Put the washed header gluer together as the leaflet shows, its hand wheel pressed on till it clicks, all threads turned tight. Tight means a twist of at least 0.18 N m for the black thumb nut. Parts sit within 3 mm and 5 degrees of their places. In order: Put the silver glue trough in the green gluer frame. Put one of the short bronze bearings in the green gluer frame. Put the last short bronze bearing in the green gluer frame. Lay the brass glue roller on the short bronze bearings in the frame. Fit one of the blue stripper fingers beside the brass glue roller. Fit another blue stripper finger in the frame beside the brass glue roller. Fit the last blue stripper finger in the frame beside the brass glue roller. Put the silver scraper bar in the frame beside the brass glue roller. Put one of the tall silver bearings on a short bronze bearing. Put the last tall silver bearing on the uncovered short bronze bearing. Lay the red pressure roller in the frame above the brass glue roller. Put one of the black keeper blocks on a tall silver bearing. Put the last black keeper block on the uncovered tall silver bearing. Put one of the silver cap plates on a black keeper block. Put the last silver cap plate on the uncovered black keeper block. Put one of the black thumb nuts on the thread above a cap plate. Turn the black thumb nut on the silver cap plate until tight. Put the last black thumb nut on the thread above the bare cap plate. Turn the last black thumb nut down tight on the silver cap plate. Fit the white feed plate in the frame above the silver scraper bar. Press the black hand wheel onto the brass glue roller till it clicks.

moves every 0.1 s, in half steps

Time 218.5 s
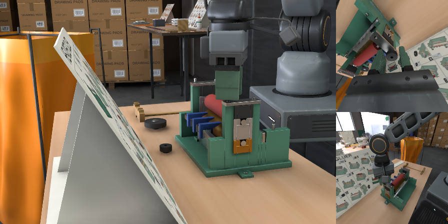C514 R525539420500600499481499402034e567453484

R500500500500394500500
R500500500500394500500
R500500500500398500486
R500500500500412500500
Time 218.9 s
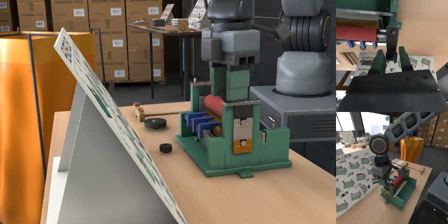C514 R525539420500600500553500415034e567453484

R500500500500432500500
R500500500500460500500
hold
hold
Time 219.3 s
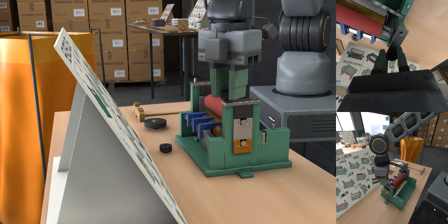C514 R525539420499600500573500431025e567453484

R500500500498502500495
hold
hold
R500500500500526500500
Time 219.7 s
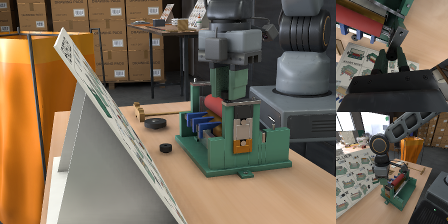C514 R525539420499600499571500430025e567453484

R500500500500554500500
R500500500500580500500
R500500500500596500500
R502500500500604500500
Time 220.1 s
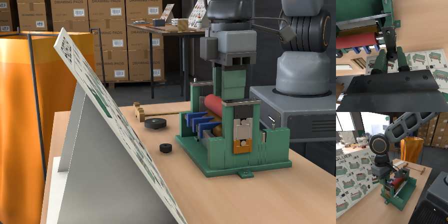C514 R525539420499600499518500402025e567453484

R502500500500606500500
R502500500500608500500
R502500500500606500500
R500500498500606500500
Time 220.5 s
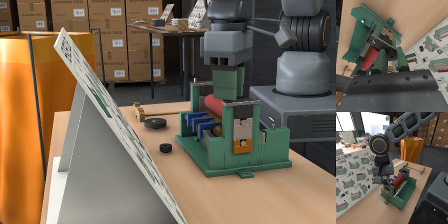C514 R525539420499600500443499418025e567453484

R500500498500606500500
R500500498500606500500
R500500498500606500500
R500500498500606500500
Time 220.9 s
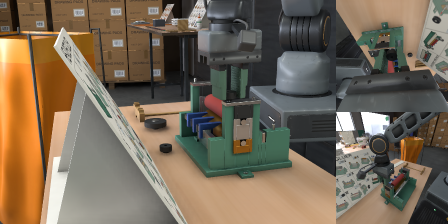C514 R525539420500600500402500481025e567453484

R500500498500606500500
R500500498500606500500
R500500498500606500500
R500500498500606500500
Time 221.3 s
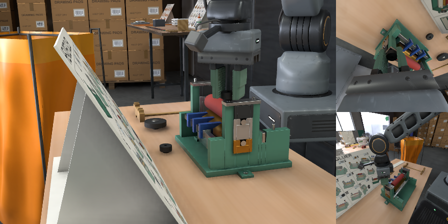C514 R525539420500600500417500555025e567454484

R500500498500606502500
R500500498500606502500
R500500498498606500500
R500500498498606500500
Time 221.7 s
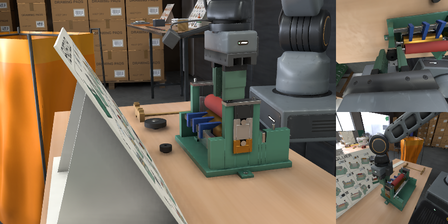C514 R525539420500600500480500598025e567454484

R500500498500606500500
R500500498500606500500
R500500500500606500500
R500500500500606500500
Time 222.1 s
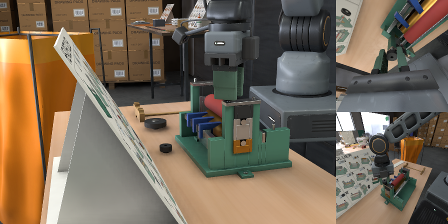C514 R525539420500600500554500584025e567454484

R500500500500606502500
R500500500500606502500
R500500500500606500500
R500500500500606500500
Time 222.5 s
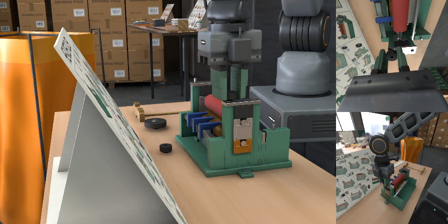C514 R525539420500600500598500522025e567453484

R500500500500604500500
R500500500500588500500
R500500500500568500500
R500500500500540500500
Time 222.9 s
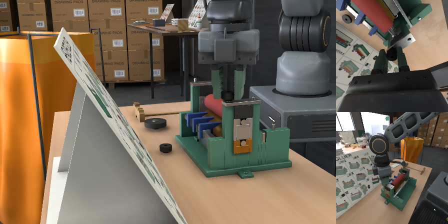C514 R525539420500600500593500464025e567453484

hold
hold
hold
R500500500500498500510
R500500500500492500509
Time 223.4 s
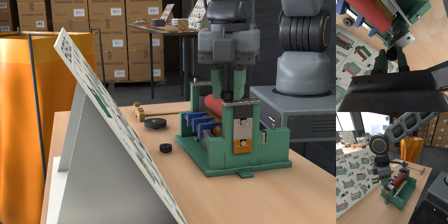C514 R525539420500600500593500463025e567453484

R500500500500470500500
R500500500500446500500
R500500500500422500500
R500500500500404500500
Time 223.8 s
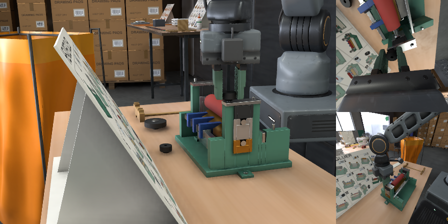C514 R525539420500600500600500507025e567453484

R500500500500396500500
R500500500500394500500
R500500500500394500500
R500500500500394500500
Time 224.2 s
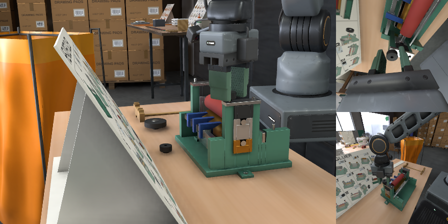C514 R525539420499600500567501575034e567453484

R500498500500394500500
R500500500500394500500
R500500500500396498500
R500500500500396498500
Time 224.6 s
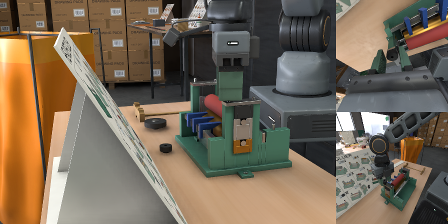C514 R525539420500600500496500600034e567453484

R500500500500396500500
R500500500500394500500
R500500500500394500500
R500500500500394500500
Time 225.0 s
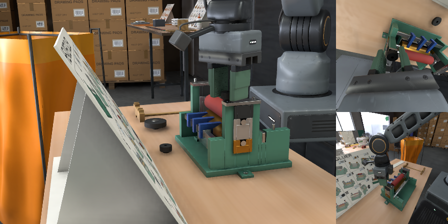C514 R525539420500600500427500568034e567454484

R500500500500394500500
R500500500500396500500
R500500500500396500500
R500498502500394500500
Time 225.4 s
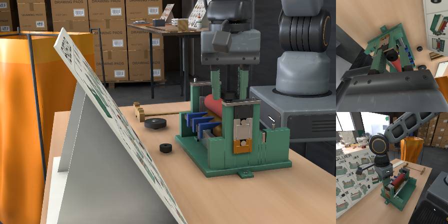C514 R525539420500600500400500498034e567454484

R500498502500394500500
R500500500500396500500
R500500500500394500500
R500500500500394500500
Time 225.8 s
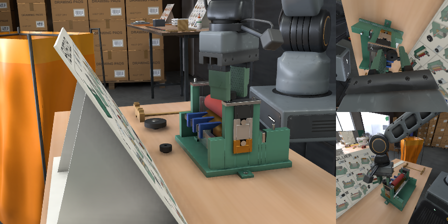C514 R525539420500600500430499428034e567453484

R500500500500396500500
R500500500500394500500
R500500500500394500500
R500500500500394500500
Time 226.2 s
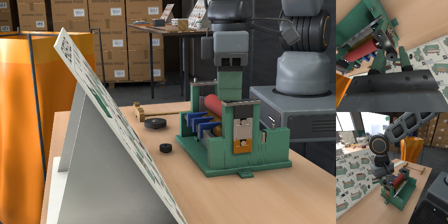C514 R525539420499600500500500400034e567453484

R500500500500394500500
R500500500500398500486
R500500500500412500500
R500500500500432500500
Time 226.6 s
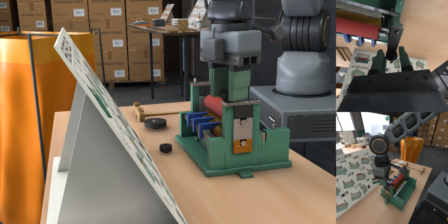C514 R525539420499600500563500423031e567453484

R500500500500460500500
hold
hold
hold
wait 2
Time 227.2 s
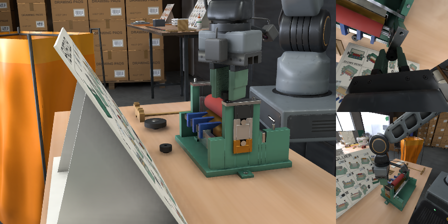C514 R525539420499600500572501431025e567453484

R500500500498526500500
R500500500498556500500
R500500500500582500500
R500500500500596498500
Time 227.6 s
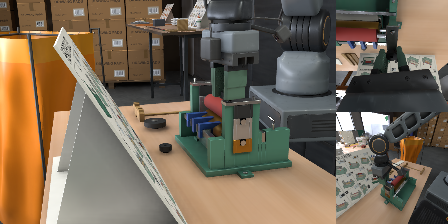C514 R525539420499600500535500406025e567453484

R500500500500604500500
R500500500500606500500
R500500498500606500500
R500500498500606500500
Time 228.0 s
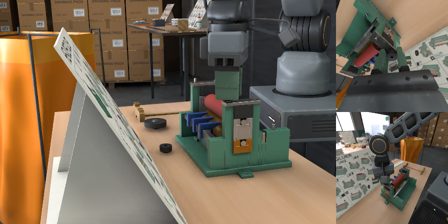C514 R525539420499600500460500408025e567454484

R500500498500606500500
R500500498500606500500
R500500498500606500500
R500500498500606500500
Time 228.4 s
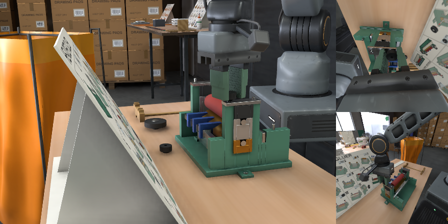C514 R525539420500600500407500463025e567454484

R500500498500606500500
R500500498500606500500
R500500498500604502500
R500500498500606502500
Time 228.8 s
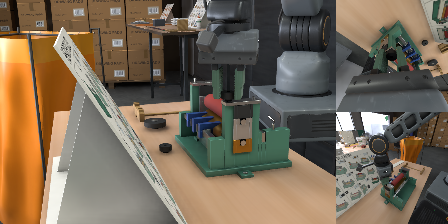C514 R525539420499600500408500539025e567454484

R500500498500606500500
R500500498500606500500
R500500500500606500500
R500500500500604500500
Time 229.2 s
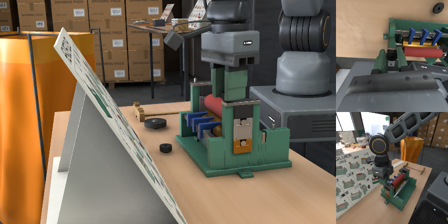C514 R525539420500600500461500592025e567454484

R500500500500604502500
R500500500500606502500
R500500500500606500500
R500500498500606500500
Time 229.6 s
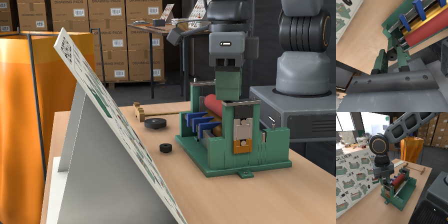C514 R525539420500600500537500593025e567454484

R500500498500606500500
R500500500500606500500
R500500500500606500500
R500500500500606500500
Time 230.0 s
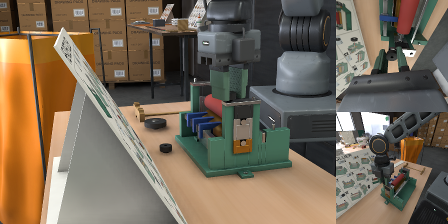C514 R525539420500600500591500541025e567454484

R500500500500606500500
R500500500500604500500
R500500500500588500500
R500500500500568500500
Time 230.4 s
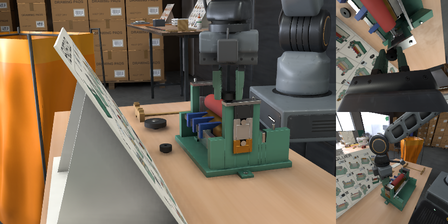C514 R525539420500600499596500473025e567454484

R500500500500540500500
hold
hold
hold
R500500500500498500510
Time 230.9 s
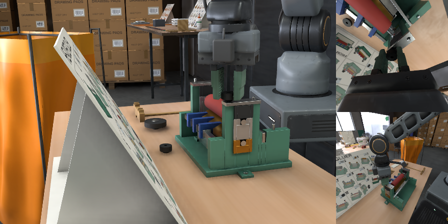C514 R525539420500600499593500462025e567454484

R500500500500492500500
R500500500500470500500
R500500500500446500500
R500500500500422500500
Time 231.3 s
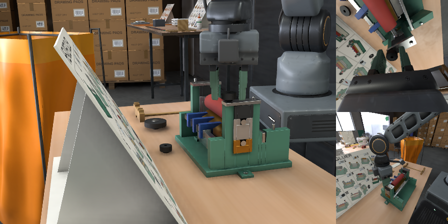C514 R525539420500600500599500489035e567454484

R500500500500404500500
R500500500500396500500
R500500500500394500500
R500500500500394500500
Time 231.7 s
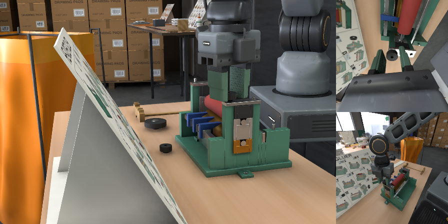C514 R525539420500600500580500561035e567454484

R500500500500394500500
R500500500500396500500
R500498500500394500500
R500498500500394500500
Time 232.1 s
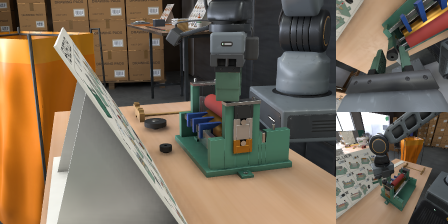C514 R525539420499600500515500599035e567454484

R500500500500394500500
R500500500500396500500
R500500500500396500500
R500500500500396500500
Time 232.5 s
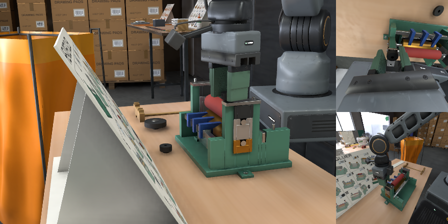C514 R525539420499600499442500581035e567453484

R500500502500394500500
R500500502502394500500
R500500500502394500500
R500500498500394500500
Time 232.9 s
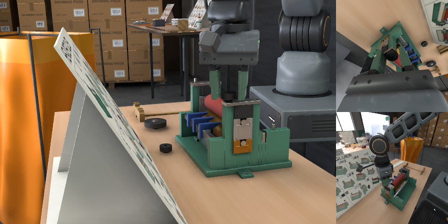C514 R525539420499600500401499517035e567454484

R500500500500396500500
R500500502500396500500
R500500500500394500500
R500500500500394500500
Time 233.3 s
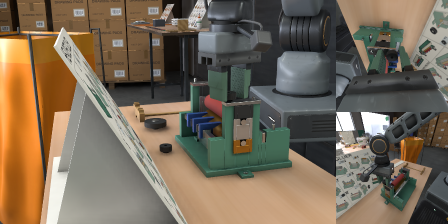C514 R525539420499600499418499443035e567453484

R500500500500394500500
R500500500500396500500
R500500500500396500500
R500500500500394500500
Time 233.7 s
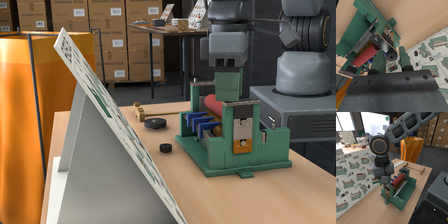C514 R525539420499600499480499402035e567453484

R500500500500394500500
R500500500500394500500
R500498500500398500485
R500498500500412500500
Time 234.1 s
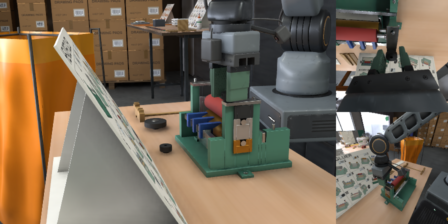C514 R525539419499600499552500415034e567453484

R500500500500432500500
R500500502500462500500
R502500500500486500500
hold
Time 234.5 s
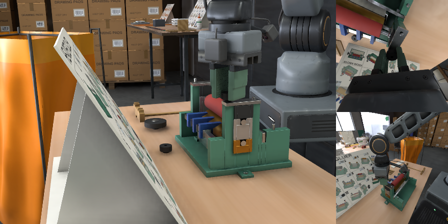C514 R525539420499600499572500430024e567453484

hold
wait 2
R500500500500526500500
R500500500500556500500
R500500500500582500500
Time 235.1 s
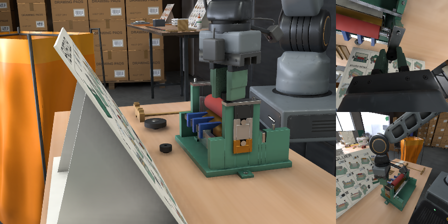C514 R525539420499600499557500418024e567453484

R502500500500596500500
R502500500500604500500
R502500500500604500500
R502500500500606500500
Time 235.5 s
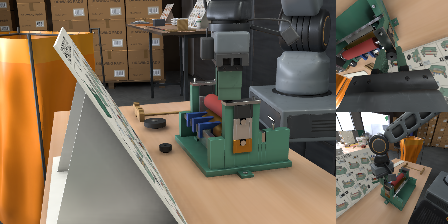C514 R525539420499600500488499401024e567453484

R502500500500606500500
R502500498500606500500
R502502498500606500500
R502502498500606500500
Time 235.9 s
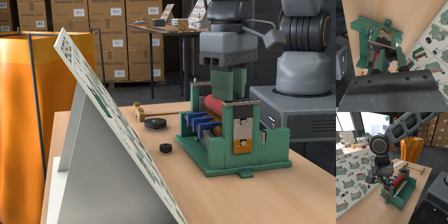C514 R525539420499600500422499438024e567453484

R502502498500606500500
R502502498500606500500
R500502498500606500500
R500502498498606500500
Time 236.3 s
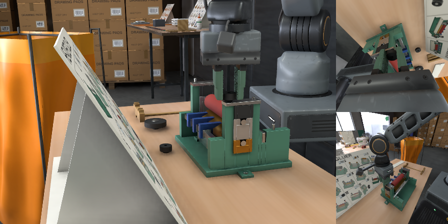C514 R525539420499600500401499511024e567454484

R500502498498606500500
R500502498500606500500
R500502498500606500500
R500502498500606500500
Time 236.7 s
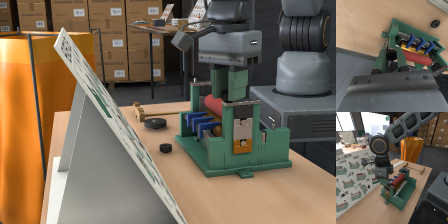C514 R525539420500600500437500578024e567454484

R500502498500604500500
R500502498500606500500
R500502498500606500500
R500502498500606502500
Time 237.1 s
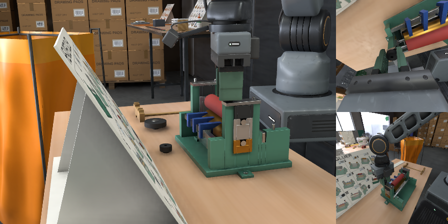C514 R525539420500600500509500600024e567454484

R500502498500606502500
R500502500500606500500
R500502500500606500500
R500502500500606500500
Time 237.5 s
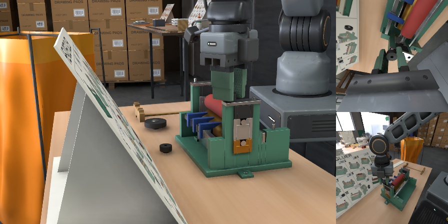C514 R525539420500600500576500565024e567454484

R500502500500606500500
R500502500500606500500
R500502500500602500500
R500502500500588500500
